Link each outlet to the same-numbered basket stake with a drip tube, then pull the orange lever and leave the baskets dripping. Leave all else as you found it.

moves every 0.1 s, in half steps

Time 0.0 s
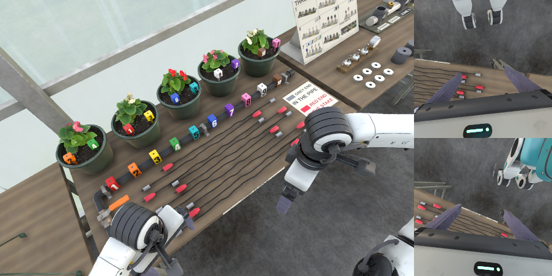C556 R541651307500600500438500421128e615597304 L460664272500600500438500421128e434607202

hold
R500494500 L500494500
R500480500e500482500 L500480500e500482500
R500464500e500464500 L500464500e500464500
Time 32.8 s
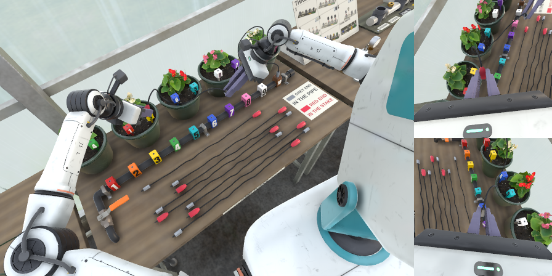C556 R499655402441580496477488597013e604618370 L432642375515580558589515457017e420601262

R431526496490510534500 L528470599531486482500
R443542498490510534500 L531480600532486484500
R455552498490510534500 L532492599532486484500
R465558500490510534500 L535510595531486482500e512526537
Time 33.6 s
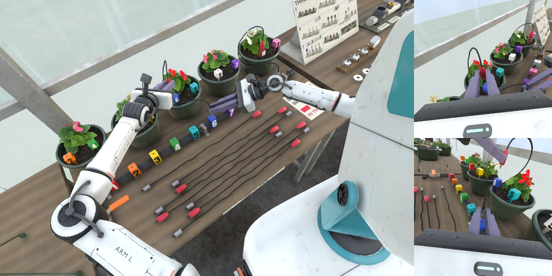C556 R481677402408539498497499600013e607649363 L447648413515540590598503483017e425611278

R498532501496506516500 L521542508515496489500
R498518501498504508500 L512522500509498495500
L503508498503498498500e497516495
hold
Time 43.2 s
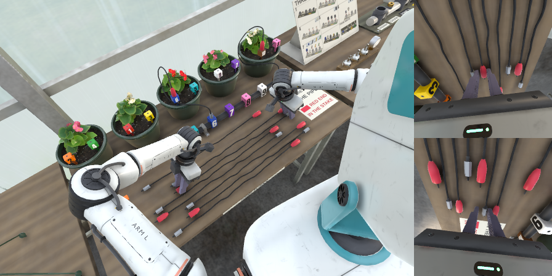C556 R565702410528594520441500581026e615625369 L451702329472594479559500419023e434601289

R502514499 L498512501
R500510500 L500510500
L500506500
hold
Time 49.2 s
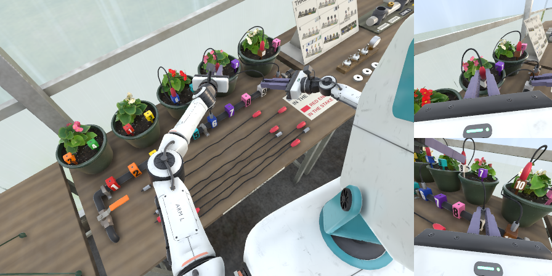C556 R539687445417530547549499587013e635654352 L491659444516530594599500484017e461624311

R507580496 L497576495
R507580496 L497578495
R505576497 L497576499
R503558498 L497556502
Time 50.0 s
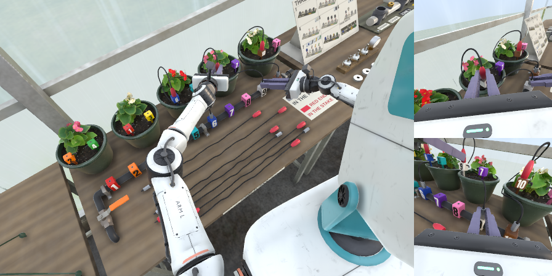C556 R539687445418533546549500587013e636652353 L491659445515533593599500484017e461621311

hold
hold
R502498499499500498517 L500502500498500501510
L500502500498500501509
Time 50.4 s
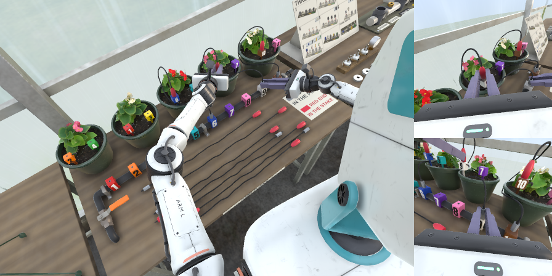C556 R539687445418534546549500587013e636651353 L491659445515534593599500484017e461620311

hold
hold
hold
R498502501
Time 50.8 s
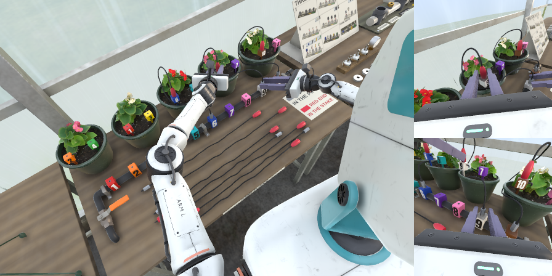C556 R539687445418535546549500587030e636651353 L491659445515535593599500484026e462619311

R502500499 L501500497
R516494491 L498494480
R529490483 L492488463
R528490484501496495500 L488482451495504503500
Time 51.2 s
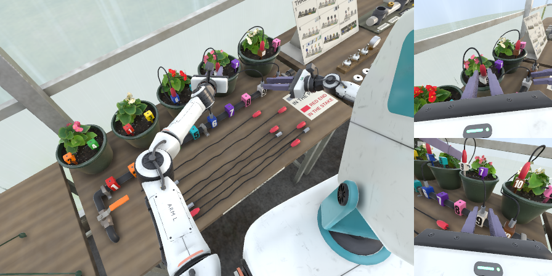C556 R543685443418535546549499587030e640649352 L490657439515535592599500484026e456620308

R516492488503490485500 L488484444488506507500
R511494487502486476500 L483494436479510512500
R513496486501484469500 L478504427472512516500
R513496483501482467500 L471506422471512517500e483400466
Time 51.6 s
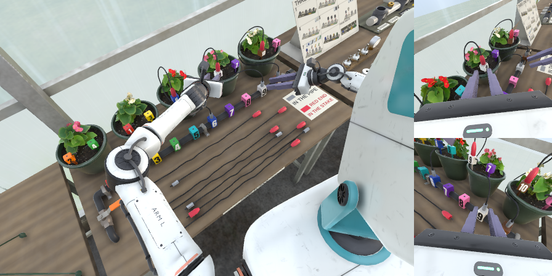C556 R546684440422550538538490592030e642642354 L486656425517551584597507476026e447604302

R513496483501482467500 L471512422471512517500e483424463
R512498481501482467500 L469514423471512517500
R512498481501482467500 L471518422471514517500
R512498481503482466500 L473518421471514517500
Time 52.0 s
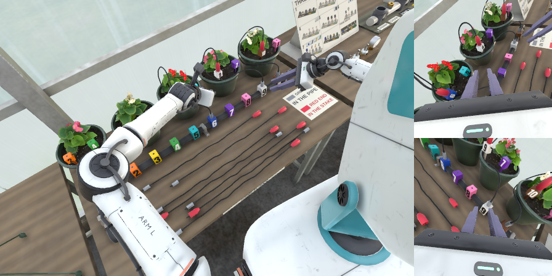C556 R548683436431566529523482596030e641635357 L480659410517567572593513466026e442593294

R511498480503482466500 L472518424471514517500
R511498480501482467500 L470520425471514517500
R511498480501482467500 L467520424471512517500
R513500479501482467500 L467522424471512517500
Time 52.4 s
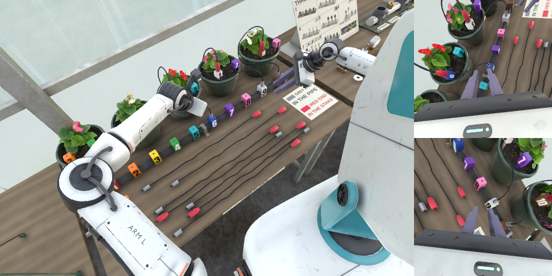C556 R551682431449583522502476597030e637629361 L472663391513584552587516453026e437591288

R512500477501482467500 L468524426471512517500
R510500478501484467500 L467524427471512517500
R508502479501482467500 L466526425471512517500
R511504480501482467500 L466526425471512517500e500486493
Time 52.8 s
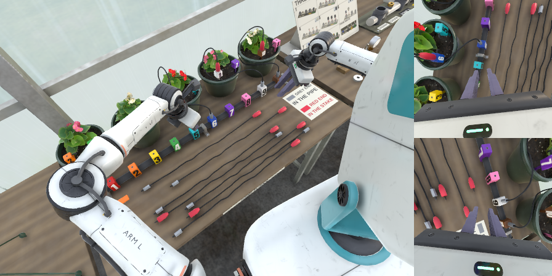C556 R554683426468593517483477596030e631625364 L465669374505595532580516442026e435589285

R511504480501482467500 L467526427471512517500
R510506478501482467500 L467526427471512517500
R511506480503482466500 L467530427471512517500
R510508481503482466500 L468530429472512516500
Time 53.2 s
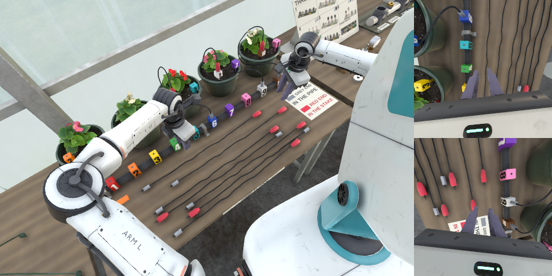C556 R556684422488598516466481592030e624622367 L458674360496599514573512432026e435587283

R511510482501484467500 L466530430473512518500
R510512485501484467500 L466532430472512519500
R511514487501482467500 L468536433471512517500
R510516489502482468500e458490508 L471538438472512516500e500520512
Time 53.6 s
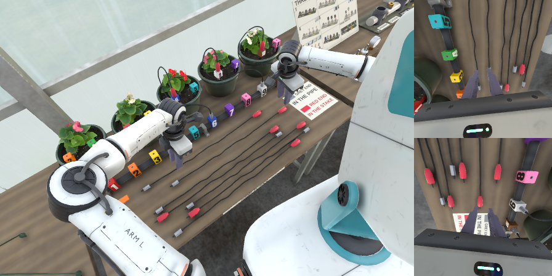C556 R559687419514597518449492586030e615620369 L450682343481598491564506423026e436588284

R509514492502484471500 L474538443474510515500e497526511
R507510496500488477500 L479532457479508512500e498528513
R506508499502492483500 L487524473486506508500e497528511
R502504499501496490500 L495514487493504504500e496520505
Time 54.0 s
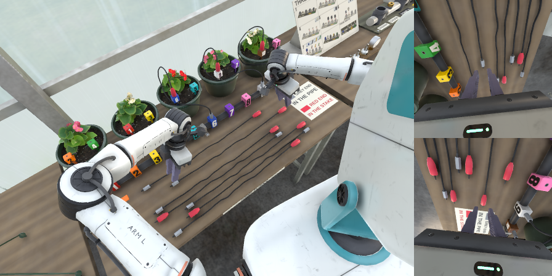C556 R560689418528594520441500581030e608619370 L446689335473594480559500419026e435594287

hold
R500500500
hold
hold
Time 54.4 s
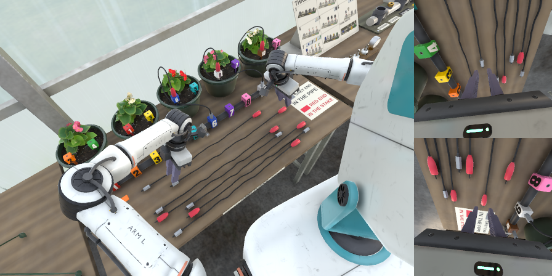C556 R560689418528594520441500581030e608619370 L446689335472594480558500419026e434595287

hold
R499528498 L498528501
R499556498499500503500 L499554503
R500562500 L501560502
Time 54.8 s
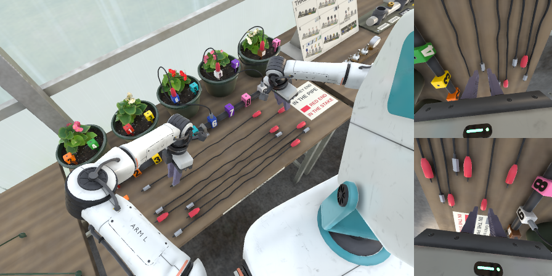C556 R560695417527594520441500581030e608622370 L446695335473594480559500419026e435598288

R503550501 L501550502501500502500
R500538500 L502538499
R500526500 L500526500
R500514500 L500514500
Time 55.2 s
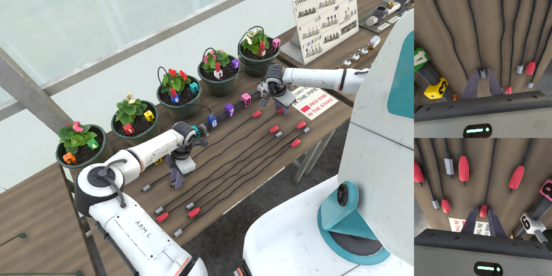C556 R560703418527594520441500581030e607626370 L446704335472594480559500419026e435603291

L500504500
hold
R500506500500500500470 L500504500499500498474
hold
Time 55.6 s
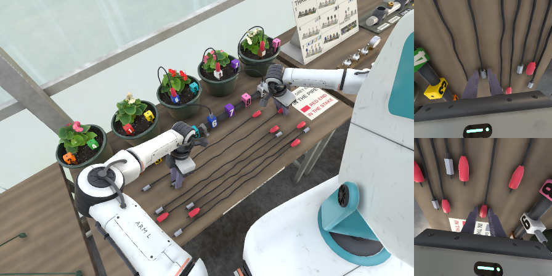C556 R560703418527594520441500581030e607626370 L446704335472594480559500419026e435603291

hold
hold
hold
hold
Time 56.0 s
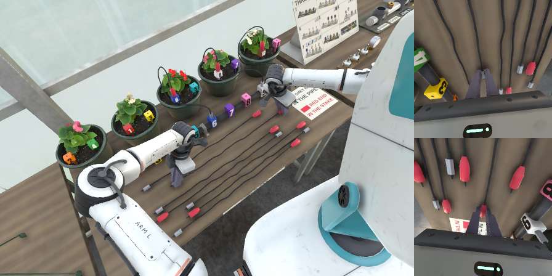C556 R560703417527594520441500581017e607626370 L446704335472594480559500419013e435603291

L500504500500500500500
hold
hold
R494486501500504507500 L503482505506498494500
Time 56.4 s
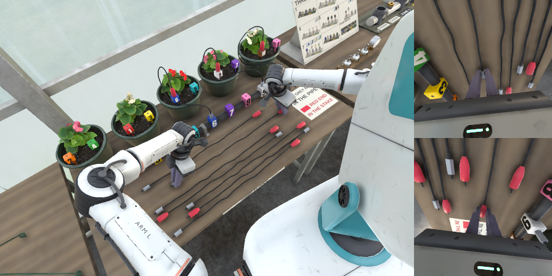C556 R560703417527594520442500581017e607626370 L446703335473594480559500419013e435603291

R492466502498508517500 L508456514513496490500
R489442504499514526500 L517432525519494484500
R484430505498516532500 L525422532521492481500
R480426509496518533500 L530420540523492480500
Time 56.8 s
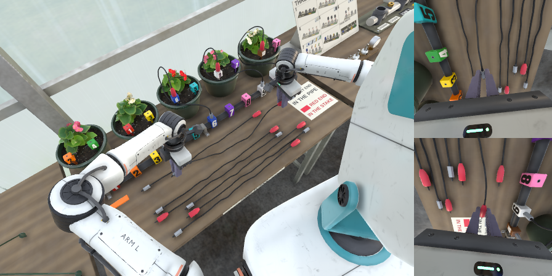C556 R558693418512598517450491586017e614622369 L450691340483598492562504422013e431597282

R478428513498518532500 L533424548523494480500e490474471
R475430517499518533500 L537430552525494479500e494478478
R474430520499518533500 L540432557525492479500
R471430522499518533500 L543436563525492479500
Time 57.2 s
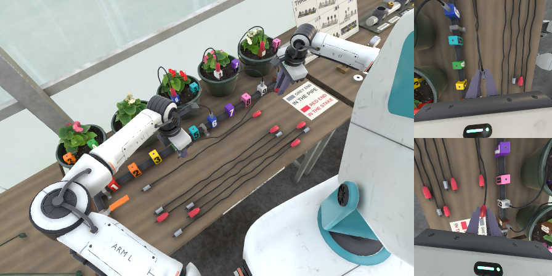C556 R552675422487598515468481593017e620618368 L459673353501599512568508427013e429593277

R468430525499518533500 L545440566525492479500
R468432528499518533500 L548446570526492480500
R466434529499518533500 L550452573526492480500
R464436530499516533500 L551458575525494479500
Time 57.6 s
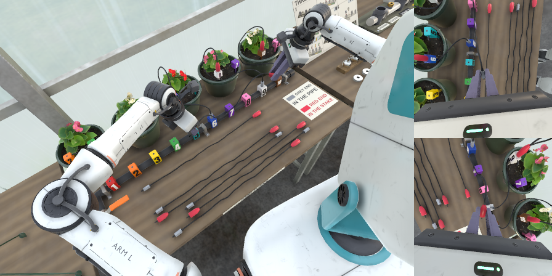C556 R544660428465592518487477596017e622616368 L470661369515594530574510433013e430592279

R462438534499516533500 L552462576525494479500e510504517
R458440539499518533500 L554468577526492478500e511504519
R456442540499518533500 L554472580527492479500
R452446542499518533500 L555482582526494480500
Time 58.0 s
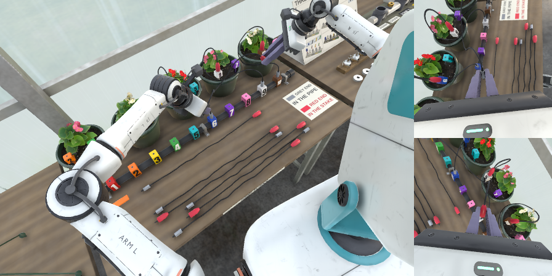C556 R536648436447582521503477597017e620615368 L480655384526585546578510438013e433594284

R452450544499518533500 L555492582525494479500
R448458549499518533500 L553504583526492478500
R444466551499518533500 L551516579527492479500
R441482550499518533500 L550530573527492479500
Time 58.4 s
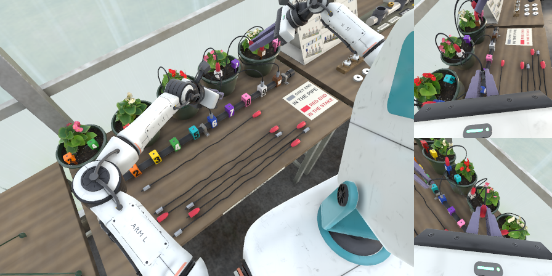C556 R523638447430565529524483596017e613616370 L493656404536568564583508445013e437601292

R440496549499518533500 L544544567525492479500
R443518540499520533500 L535560556525492479500
R448536530499520533500 L526572545526492480500
R462548518500518532500 L518574531526492480500
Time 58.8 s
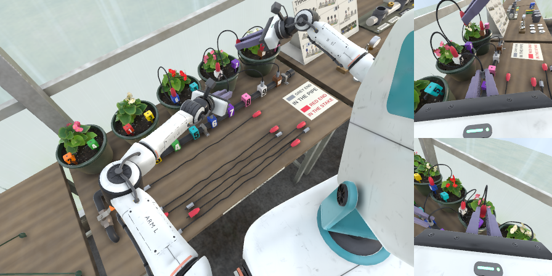C556 R511643456421547539540492591017e607624370 L501669415541549577587504451013e441614298

R473550509499514531500 L513570518522494482500
R483544503500512523500 L508560509517496485500
R490532499500510516500 L499546505512496488500
R496518498501506509500 L497524502508498493500
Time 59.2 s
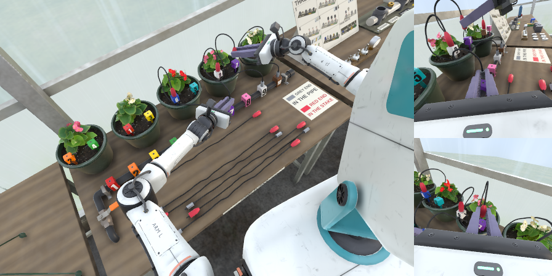C556 R508651456418535545548499588017e610636367 L502680417543536583589500454013e442635296

L498508501
hold
R500498500500498500500
hold
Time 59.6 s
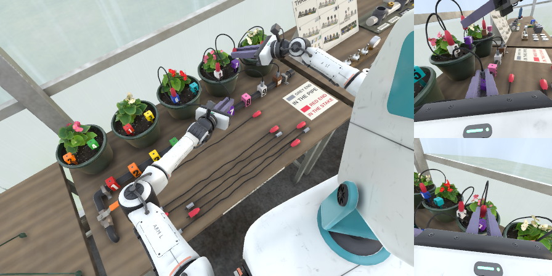C556 R508652456418534546548500587017e610637367 L502681417543534584589500454013e442637295

hold
R501510506 L497506499
R502520511 L494512501501498502500
R502520508500502500500 L494514501
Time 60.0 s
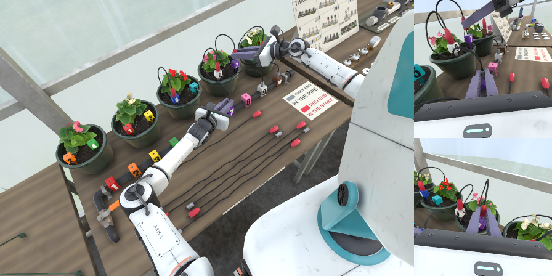C556 R508654457418534546548500587017e609638367 L501683417542534584589501455013e442638295

R502516503 L498514501500500500500
R501512502 L501512502
R498512501 L501512502
R498516501 L498514501
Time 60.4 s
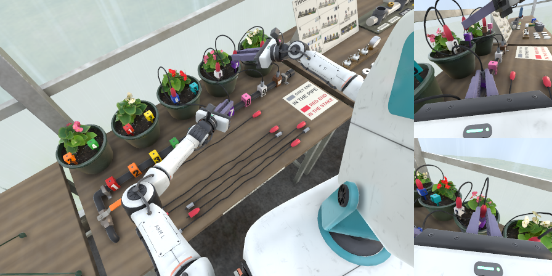C556 R508656458418533546549500587017e609639367 L501684417543534584589501455013e443639295

R500520500 L497520499
R500520500 L499522498
L499520498
hold
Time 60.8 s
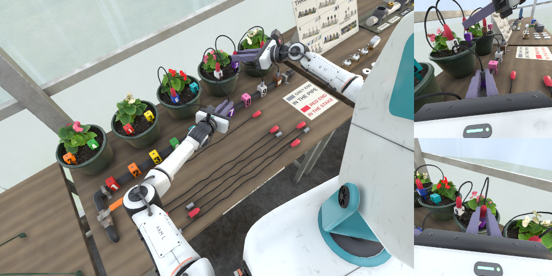C556 R508656458418532547549500587017e609640366 L501685417543532584589501455013e444641295

hold
R502542499 L498538497
R502566499 L497558495
R503574498 L497572495
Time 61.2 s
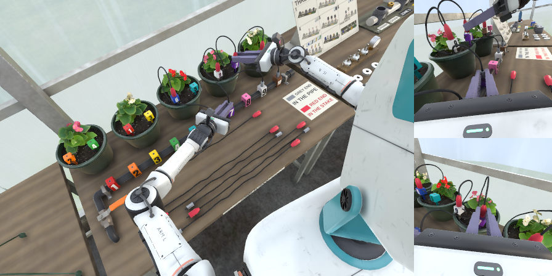C556 R509658457417528548550499587017e608642366 L501686417543529586589501454013e444642295

R503586498492498491500 L496582493
R503588498 L496580493
R502584499 L496576493
R498566501 L498556497
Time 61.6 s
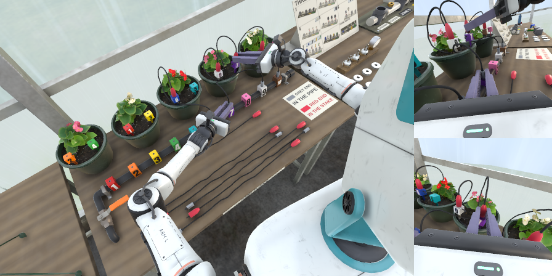C556 R509658457417527549550499586017e608644365 L501687417544526586589501454013e445644295

R497546502 L501534497
R497528502 L500516500
R497508502 L502502499
R497504502 L502498499
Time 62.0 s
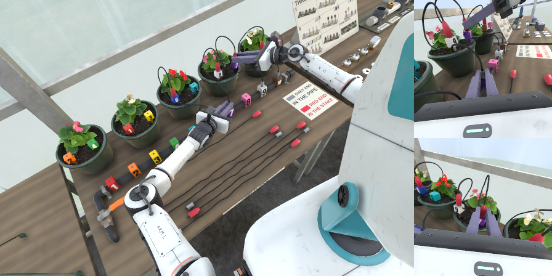C556 R508659458418533546549500587017e608641366 L501687418542533584589501455013e444641295

hold
hold
R500500500 L500500500500500500500
hold
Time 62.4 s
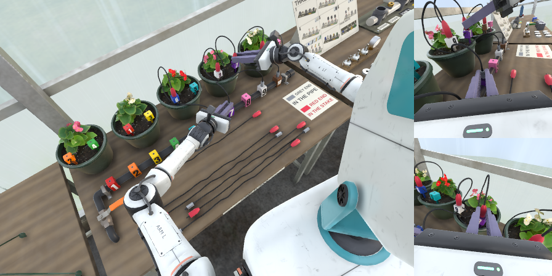C556 R508659458418534546549500587017e608640366 L501687418542534584589501455013e444641296

hold
hold
R500500500500500500513 L500500500500500500513
hold
